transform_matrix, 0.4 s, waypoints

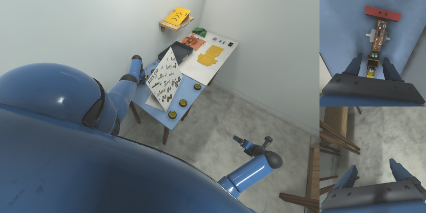R 511 -361 816, 54 13 -83, 2 -99 -14, 94. L 604 549 815, 0 0 -100, 15 99 0, 60. Base. Camera 88 35 1556, 43 26 -86, 52 -86 0
right matrix: 0.838 0.020 0.545 0.511 -0.061 -0.990 0.129 -0.361 0.542 -0.142 -0.829 0.816; gripper: 0.094
left matrix: -0.989 0.146 -0.003 0.604 0.146 0.989 0.003 0.549 0.003 0.003 -1.000 0.815; gripper: 0.060
base: 0.000 0.000 0.000

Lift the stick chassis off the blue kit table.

right matrix: 0.838 0.020 0.545 0.511 -0.061 -0.990 0.129 -0.361 0.542 -0.142 -0.828 0.816
left matrix: -0.989 0.146 -0.002 0.604 0.146 0.989 0.003 0.549 0.003 0.003 -1.000 0.815; gripper: 0.020
